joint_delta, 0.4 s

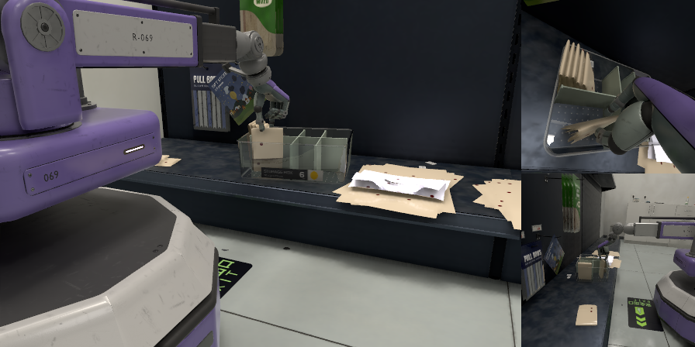R joints -85 87 111 -7 -58 17, 111 676 312, -6 -11 -99, 33 94 -12, 8, tips 15 29 122, 15 67 123, 6 36 86, -9 31 78, -18 32 69. Torso joints 56. Camera 607 -378 534, -42 86 -29, 90 44 -2

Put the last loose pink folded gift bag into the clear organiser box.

R489560499499439503511t500493500i500508500m500500500r500500500l500501501
